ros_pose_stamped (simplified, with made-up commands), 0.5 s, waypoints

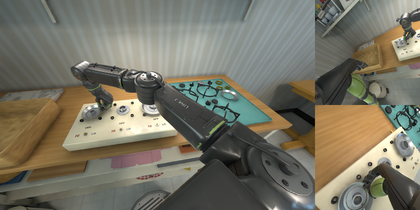R 608 4 948, 7 48 -87, -11 -87 -49, 0, tips 15 41 123, 23 51 124, 7 51 124, -10 43 56, -22 42 51. L 304 389 1288, 0 0 -100, -100 0 0, 96, tips 15 12 123, 21 -106 124, 4 -106 125, -13 -107 122, -28 -104 102. Base. Head -32 43. Camera 93 -41 1359, 62 -38 -68, -52 -85 0
right_pose: {position: {x: 0.6083, y: 0.0036, z: 0.9480}, orientation: {x: -0.966, y: 0.064, z: -0.020, w: 0.252}}
right_gripper: {position: 0.0000}
right_thumb: {thumb_x: 0.0151, thumb_y: 0.0410, thumb_z: 0.1232}
right_index: {index_x: 0.0230, index_y: 0.0507, index_z: 0.1244}
right_middle: {middle_x: 0.0065, middle_y: 0.0514, middle_z: 0.1238}
right_ring: {ring_x: -0.0101, ring_y: 0.0430, ring_z: 0.0557}
right_little: {little_x: -0.0220, little_y: 0.0422, little_z: 0.0509}
left_pose: {position: {x: 0.3044, y: 0.3894, z: 1.2882}, orientation: {x: 0.707, y: -0.707, z: 0.000, w: 0.001}}
left_gripper: {position: 0.0960}
left_thumb: {thumb_x: 0.0150, thumb_y: 0.0120, thumb_z: 0.1231}
left_index: {index_x: 0.0211, index_y: -0.1056, index_z: 0.1242}
left_middle: {middle_x: 0.0040, middle_y: -0.1062, middle_z: 0.1253}
left_ring: {ring_x: -0.0126, ring_y: -0.1069, ring_z: 0.1215}
left_little: {little_x: -0.0281, little_y: -0.1044, little_z: 0.1022}
base: {forward: 0.0000, left: 0.0000, turn_left: 0.000}
head: {pan: -0.550, tilt: 0.750}

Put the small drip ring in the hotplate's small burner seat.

right_pose: {position: {x: 0.6080, y: 0.0029, z: 0.9413}, orientation: {x: -0.966, y: 0.064, z: -0.020, w: 0.252}}
right_thumb: {thumb_x: 0.0219, thumb_y: 0.0811, thumb_z: 0.0974}
right_index: {index_x: 0.0179, index_y: 0.0295, index_z: 0.1124}
right_middle: {middle_x: 0.0039, middle_y: 0.0323, middle_z: 0.1117}
right_ring: {ring_x: -0.0102, ring_y: 0.0433, ring_z: 0.0554}
right_little: {little_x: -0.0216, little_y: 0.0423, little_z: 0.0510}
left_pose: {position: {x: 0.3044, y: 0.3895, z: 1.2881}, orientation: {x: 0.707, y: -0.707, z: 0.000, w: 0.001}}
base: {forward: 0.0000, left: -0.0002, turn_left: 0.000}
